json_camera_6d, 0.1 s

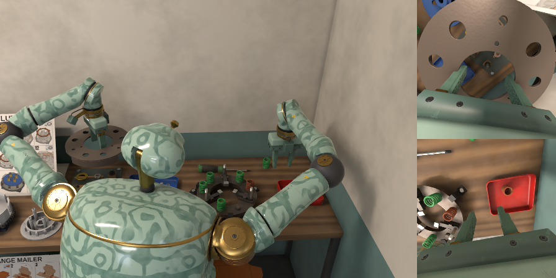R 262 86 1412, -1 83 55, 99 -7 13, 44. L -396 16 1427, -2 84 55, -57 -46 68, 77. Base. Camera 991, 2 -84 -55
{"right": {"position": [0.262, 0.086, 1.412], "rotation": [-0.143, -0.549, 0.823, 0.990, -0.068, 0.126], "gripper": 0.044}, "left": {"position": [-0.396, 0.016, 1.427], "rotation": [-0.823, 0.296, -0.485, -0.568, -0.460, 0.683], "gripper": 0.077}, "base": [0.000, 0.000, 0.000]}

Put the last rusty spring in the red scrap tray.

{"right": {"position": [0.204, 0.094, 1.399], "rotation": [-0.194, -0.545, 0.816, 0.981, -0.097, 0.169], "gripper": 0.044}, "left": {"position": [-0.395, 0.012, 1.424], "rotation": [-0.823, 0.296, -0.484, -0.567, -0.462, 0.682], "gripper": 0.110}, "base": [0.000, 0.000, 0.000]}
